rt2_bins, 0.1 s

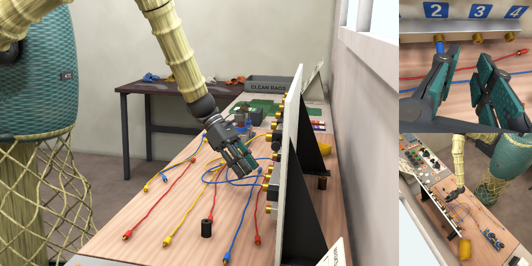R 830 -40 117, 68 -20 -70, -29 -96 -1, 26. Camera 1089 -1113 527, -34 90 -27, 94 35 0

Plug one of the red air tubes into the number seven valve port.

0 124 123 128 127 129 114 195
